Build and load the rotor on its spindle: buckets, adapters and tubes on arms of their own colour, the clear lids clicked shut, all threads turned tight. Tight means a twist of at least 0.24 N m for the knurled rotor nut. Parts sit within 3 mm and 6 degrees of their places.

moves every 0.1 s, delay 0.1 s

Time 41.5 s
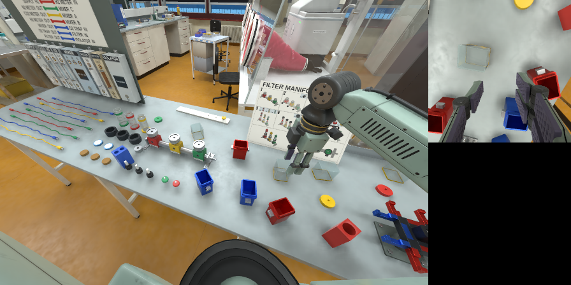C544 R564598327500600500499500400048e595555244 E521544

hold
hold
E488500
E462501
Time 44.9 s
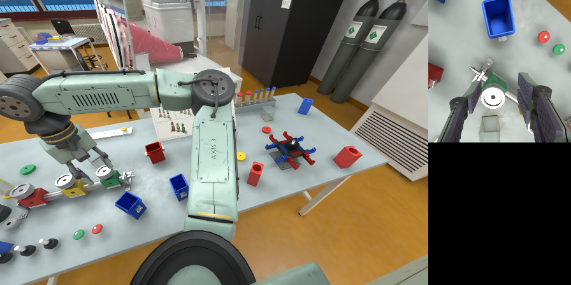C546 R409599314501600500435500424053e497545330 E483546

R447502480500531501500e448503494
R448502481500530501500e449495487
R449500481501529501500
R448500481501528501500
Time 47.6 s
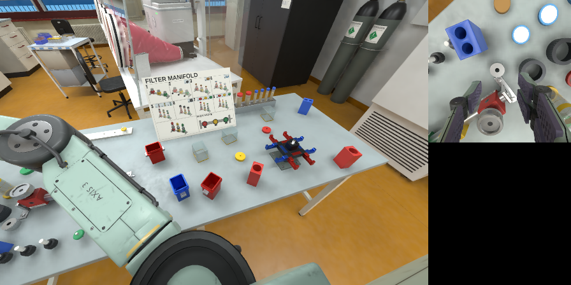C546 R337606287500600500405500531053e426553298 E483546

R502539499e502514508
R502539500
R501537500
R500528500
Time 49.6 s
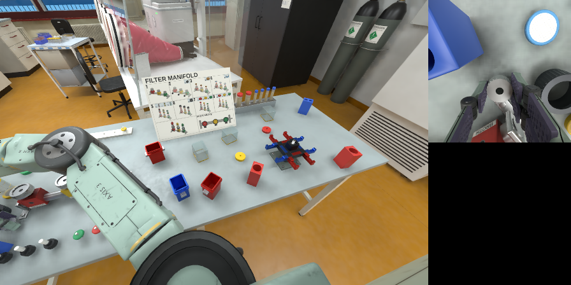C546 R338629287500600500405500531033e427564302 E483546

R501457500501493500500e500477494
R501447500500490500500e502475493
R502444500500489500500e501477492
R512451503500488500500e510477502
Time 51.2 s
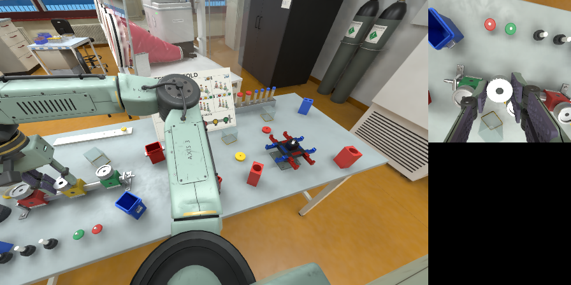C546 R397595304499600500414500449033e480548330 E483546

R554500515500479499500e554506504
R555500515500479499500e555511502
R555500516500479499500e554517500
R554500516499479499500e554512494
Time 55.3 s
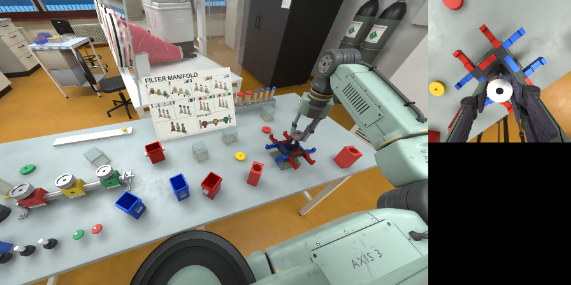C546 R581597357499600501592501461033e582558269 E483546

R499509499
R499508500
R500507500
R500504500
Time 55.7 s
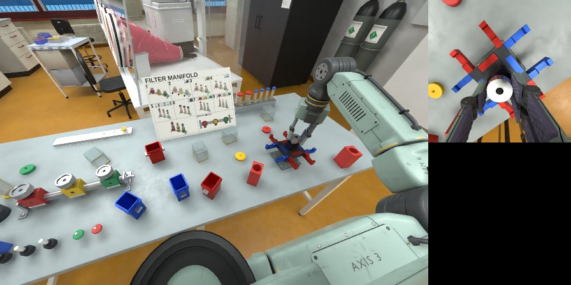C546 R581602357499600501592501461033e583561268 E483546

hold
hold
R499503499499523500500e500498498
R499503499499547501500e499493499
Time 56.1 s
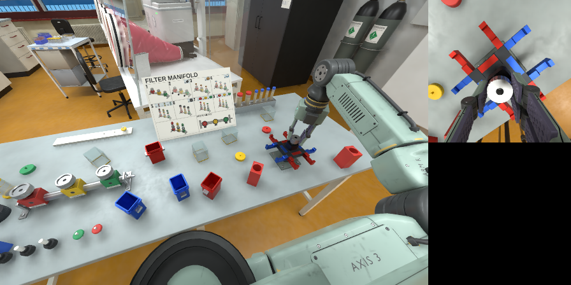C546 R581602357499600501592501461032e583561268 E483546

R499503500499557501500
R499503500499559501500e499494499
R499502500499559501500
R499502500500560501500e499493498
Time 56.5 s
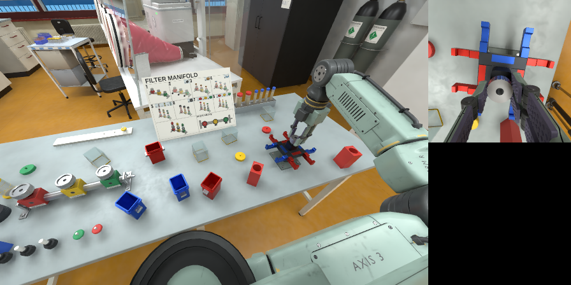C546 R581603357500600501531501405032e582559267 E483546

R498502500500559501500e498491498
R498502500500558501500
R498502501500559501500e497489500
R498502501500559501500
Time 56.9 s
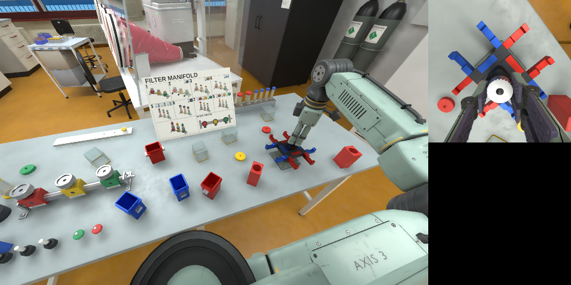C546 R581602357501600501449501414032e581555267 E483546

R499502501500559501500e497490500
R499502501500558501500
R499502502500558501500e496489501
R499502502500559501500
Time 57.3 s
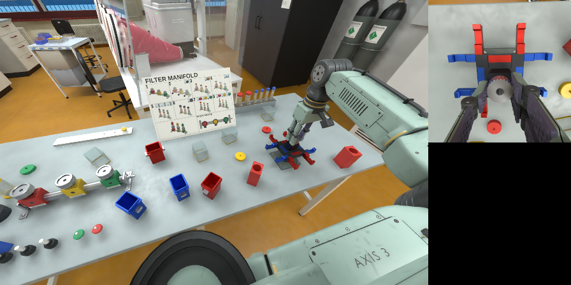C546 R581603357501600500404501472032e580550267 E483546

R499502502500559501500
R499502502500560501500e500500501
R500502502500558500500
R500502502500559500500
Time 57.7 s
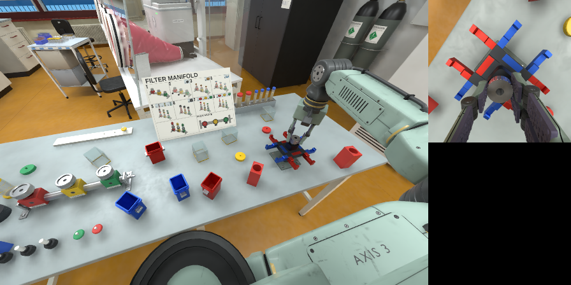C546 R581603357501600499422501563032e579548267 E483546

R500502502500559500500e501504500
R500501501500559500500
R500501501500559500500
R501501501500560500500e500500499
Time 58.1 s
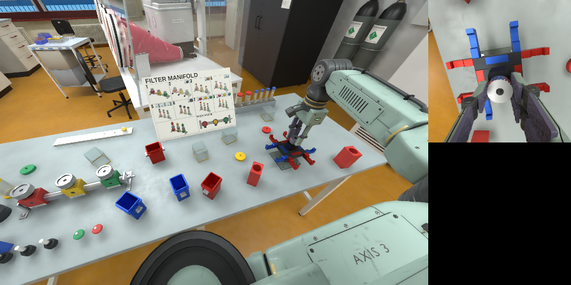C546 R581603357500600499497501600032e579548267 E483546

R501501501500558500500
R501501500500558500500
R500501500500559500500e497490498
R500501500500556500500
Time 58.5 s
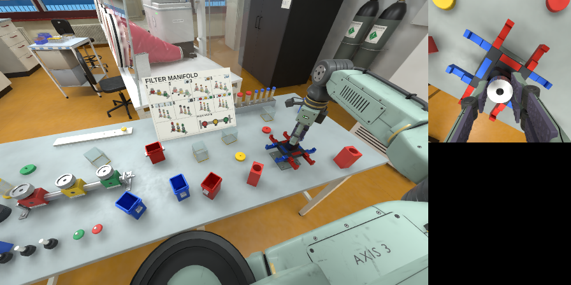C546 R581603357499600500565501576032e579547267 E483546

R500501500500534500500
hold
R500501500500502500500
hold
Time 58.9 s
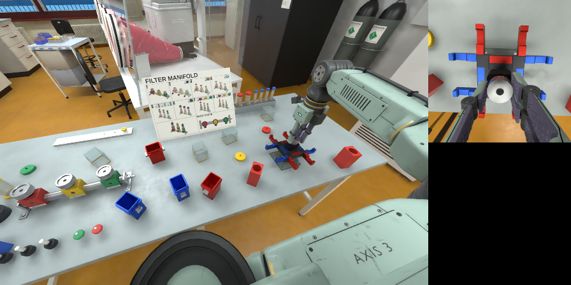C546 R581603357499600500594501533032e578544266 E483546

hold
R500501499500500500513
hold
R500501500
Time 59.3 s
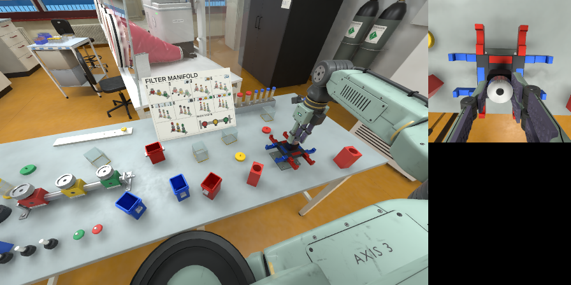C546 R581603357499600501595501532034e578544266 E483546

R500500500500499500500
R500500500500495500500
R500500500500477500500e500502501
R501500501500457500500
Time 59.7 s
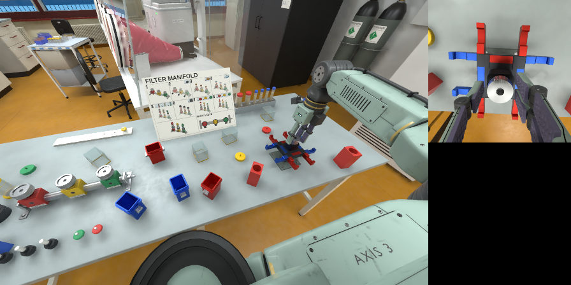C546 R581603357499600500592501538046e578544266 E483546

R501500501500446500500e504511502
R500500500500444500500
R500500500500443499500e503510502
R500501501500443499500
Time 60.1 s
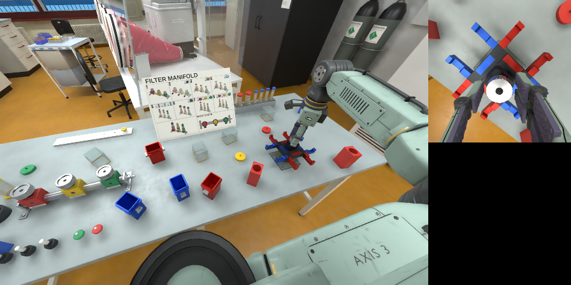C546 R581603357499600500539501592046e579548267 E483546

R500500501500445500500e502508502
R499500500500444500500
R500500500500444500500
R500500500500444500500e502508501
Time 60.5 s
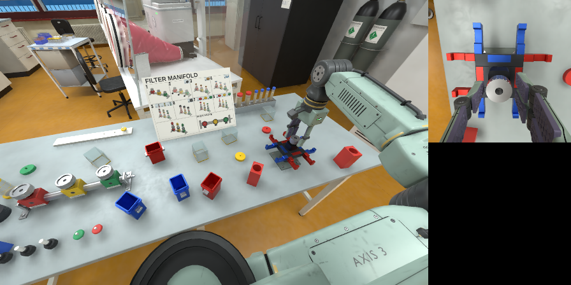C546 R581603357500600500469500595046e581552267 E483546

R500500501500444499500
R499500500500443499500e502508500
R499501500500444500500
R500500500500445500500e501505500
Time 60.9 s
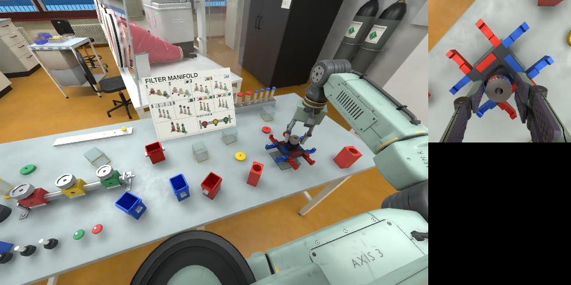C546 R581603357501600500405501532046e582556268 E483546

R500500500500444500500
R500500500500444500500e501506500
R499500500500444500500
R500500500501444500500e502507499
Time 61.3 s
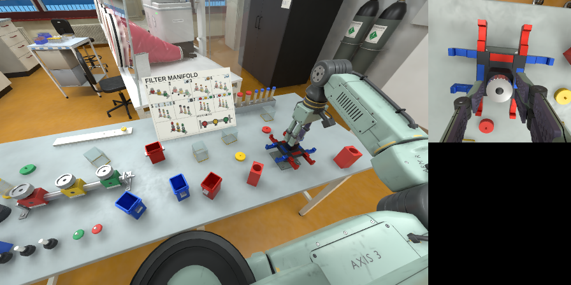C546 R581603357500600500412500453046e582559268 E483546

R500500500501443500500
R500500499500444499500e501505500
R499500500500444499500
R500500500500444499500e499493498
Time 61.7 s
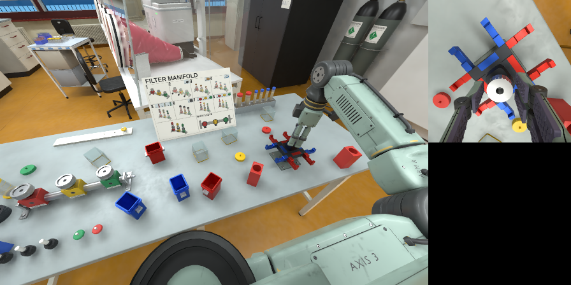C546 R580603357500600501475501403046e583563268 E483546

R500500499500443500500e499491496
R501500499500443500500e500497497
R500500500500444500500
R500500500500444500500e501507500
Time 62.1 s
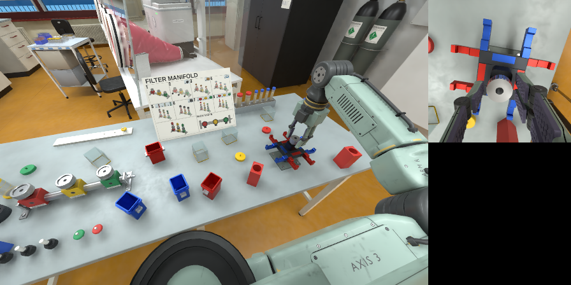C546 R581603357500600501546501411046e583561268 E483546

R500500500500444500500
R501500500500448500460e500504501
R500500500500467500460
R500500500500488500460
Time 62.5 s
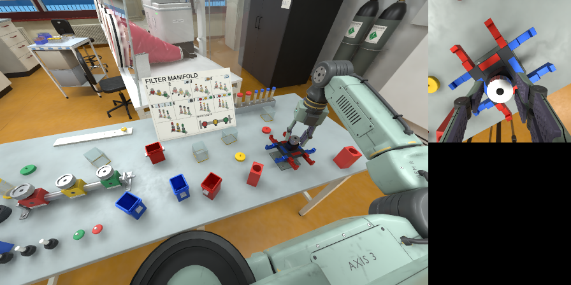C546 R581603357499600500597501477045e583564269 E483546

R500500500500498500460
R500500500500500500465
hold
hold
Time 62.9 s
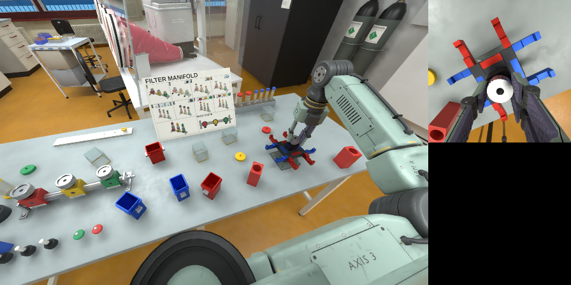C546 R581603357499600500598501482033e583564269 E483546

hold
R500500500500504500500
R500500500500523500500
R500500500500544500500e500496496
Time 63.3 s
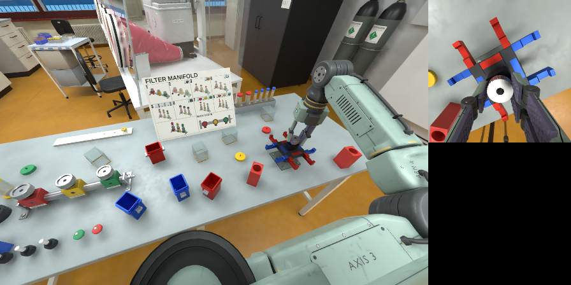C546 R581603357499600500597501477032e583564269 E483546

R500500500500556500500
R500500500500557500500e499492497
R500500500500557500500
R500500500500557500500e499492498
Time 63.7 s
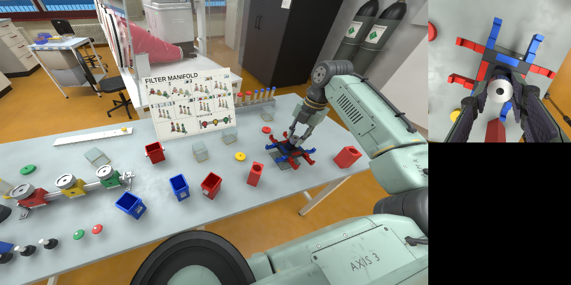C546 R581603357500600501551501414032e583562268 E483546

R499500500500556500500
R499500500500556501500e499493499
R499500500500557501500e498491499
R499500500500558501500
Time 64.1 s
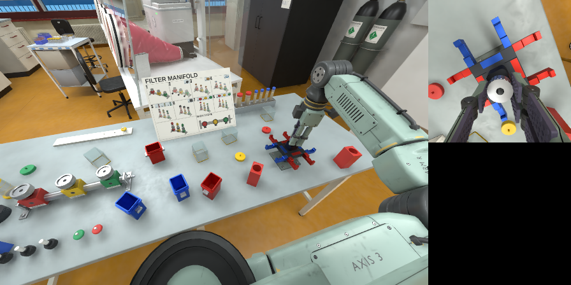C546 R581603357500600501482501402032e582559267 E483546

R499500500500556501500e498492500
R499500500500557501500
R499500501500557501500e497489501
R499500501499556501500
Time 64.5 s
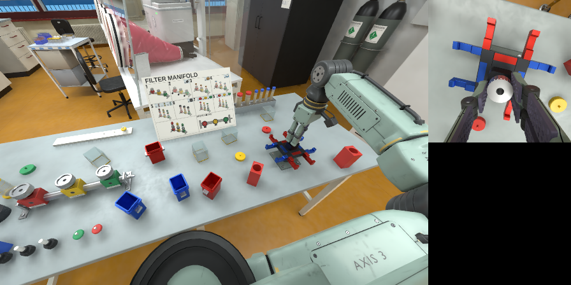C546 R581603357501600501410501457032e581555267 E483546

R499501501500558501500e497490501
R499501501500558501500
R499501501500556501500e497490500
R499501501500557501500
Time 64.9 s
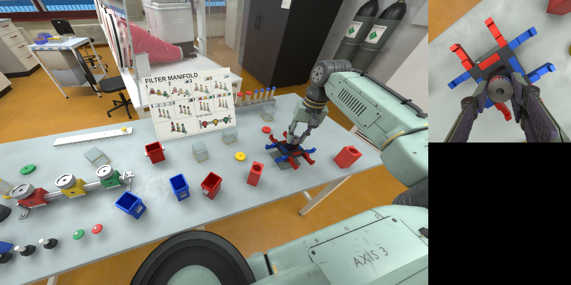C546 R581603357501600500407501538032e580551267 E483546

R499501501500557501500e496489500
R499501501500556501500
R499501501500558500500e501503500
R500501501500557500500
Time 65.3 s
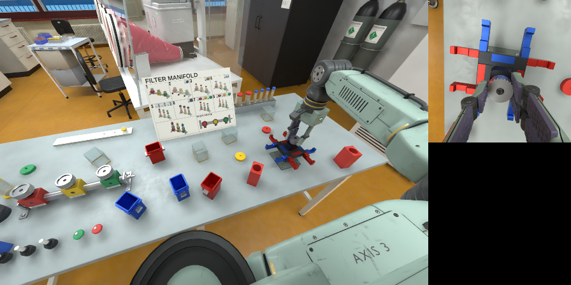C546 R581603357500600499466501594032e579547267 E483546

R500501501500556500500
R500501501500557500500e500501499
R500501501500558500500
R500501501500558500500
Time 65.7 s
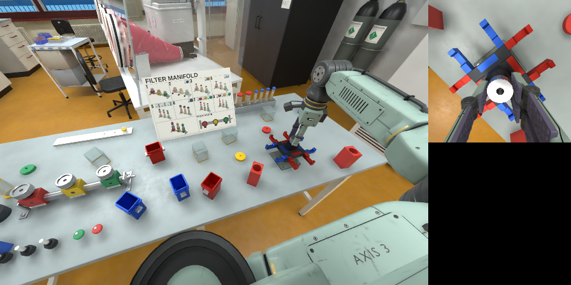C546 R581603357500600499546501589032e579547267 E483546

R500501501500557500500e496489498
R500501501500552500500
R500501501500535500500
hold
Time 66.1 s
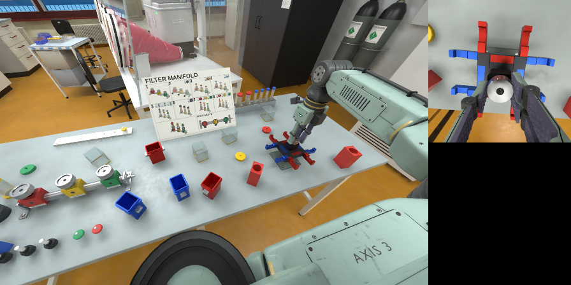C546 R581603357499600500595501531032e578544266 E483546

hold
hold
R500500501500500500513
hold
hold
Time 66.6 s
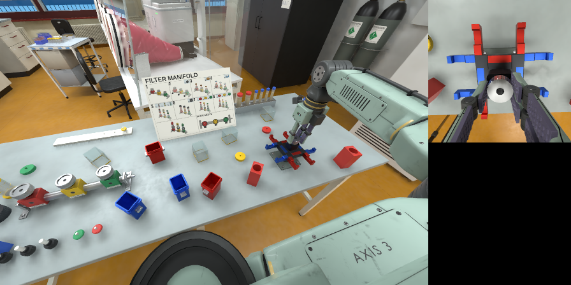C546 R581603357499600500596501526033e578544266 E483546

hold
hold
hold
R500500500500487500500
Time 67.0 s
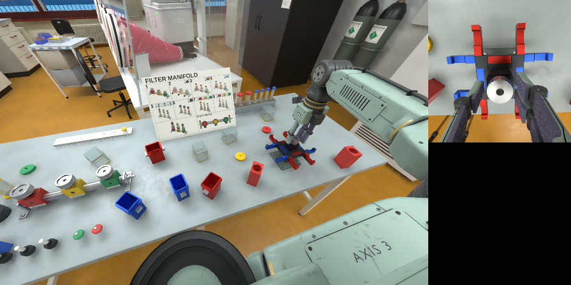C546 R581603357499600500596501526046e578544266 E483546

R500500500500465500500e503507500
R501501500500449500500
R501501500500444500500e504511500
R500500500500444500500
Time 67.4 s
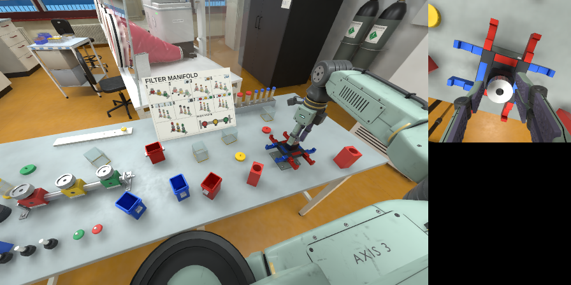C546 R581603357499600500583501556046e579547267 E483546

R500500500500443500500e503510501
R500500501500443500500
R500500501500444500500e502508501
R500500500500444500500
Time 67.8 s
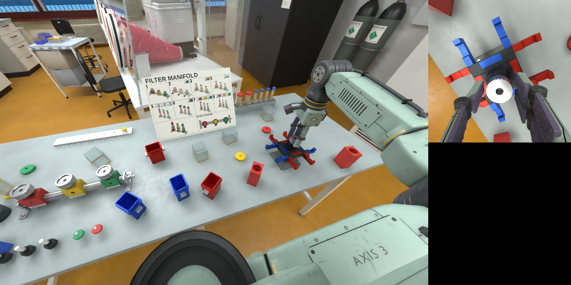C546 R581604357500600499504501600046e580551267 E483546

R500500500500444500500e502508500
R500500501501443500500
R500500500500444499500e502508500
R499501500500444499500
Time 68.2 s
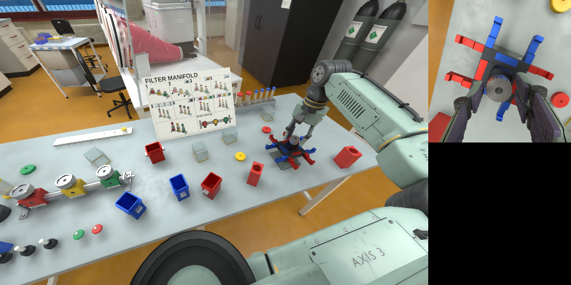C546 R581603357500600500429500570046e581555268 E483546

R499500500500444500500e502508500
R500500500500443500500
R500500500500443500500e501505500
R499501500500443500500
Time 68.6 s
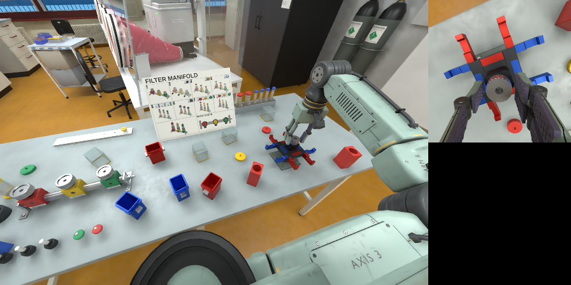C546 R581604357501600500400501496046e582559268 E483546

R500500500500443499500e501506499
R500500500501442500500
R500500499500443500500e501505499
R500500499500443500500
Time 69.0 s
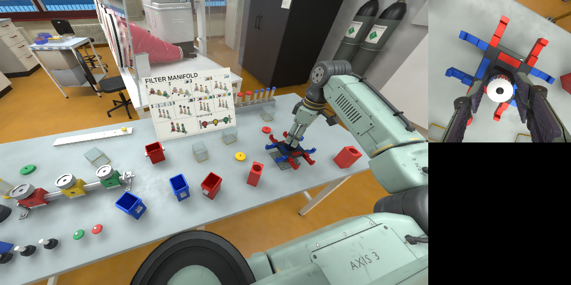C546 R580604357500600501436501423046e583562268 E483546

R500500500500442499500e500501501
R500500500501443500500e499491498
R500500500501442500500e499491497
R500500499500443500500
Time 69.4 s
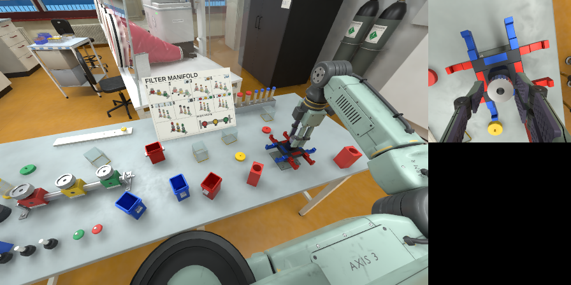C546 R580604357500600501514501401046e583562268 E483546

R500500500500442499500e501507501
R500500500500444500500
R500500499500444500500e500503501
R501501500500456500460
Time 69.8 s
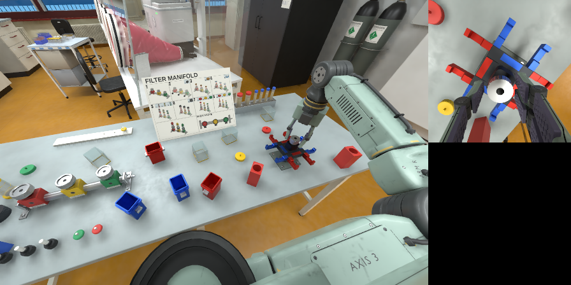C546 R580604357499600501583501444046e583563268 E483546

R501500500501478500460
R500500500500494500460
R500500500500500500460
hold
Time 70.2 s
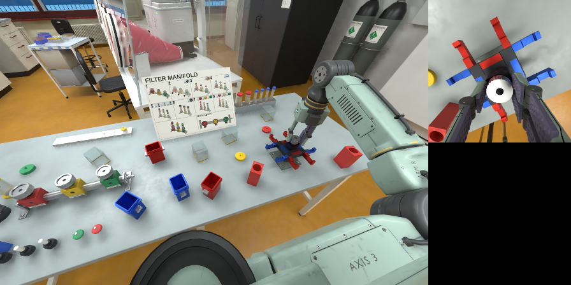C546 R581603357499600500598501481033e583564268 E483546

hold
hold
hold
R500500500500512500500
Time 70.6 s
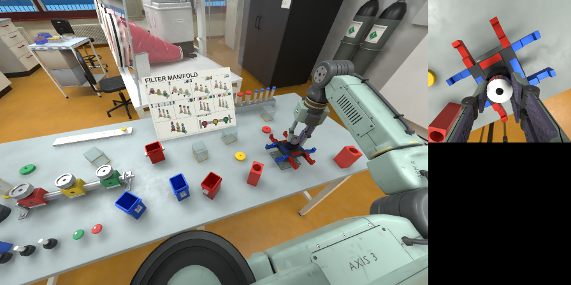C546 R581603357499600500598501481032e583564268 E483546

R500500501500534500500e500496499
R499500501500551500500
R499500501500556500500e499492499
R499500501500557500500
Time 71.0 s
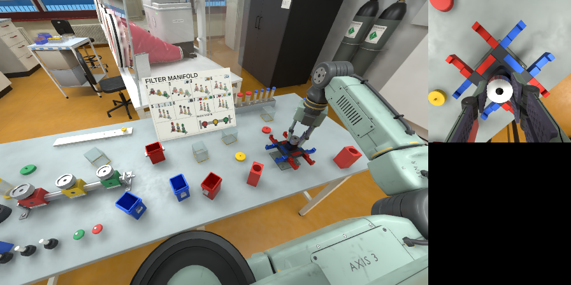C546 R581604357499600501582501442032e583563268 E483546

R500500501500558500500e499493499
R500500501500558501500
R500500501500557501500e498490499
R500500501500557501500
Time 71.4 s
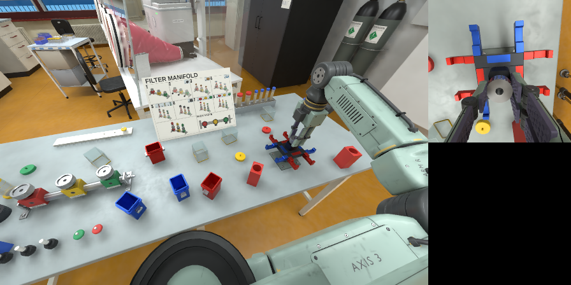C546 R581604357500600501512501401032e583561267 E483546

R500500501500558500500
R500500501500558500500e498491501
R500500501500557501500
R500500501500556501500e498491501
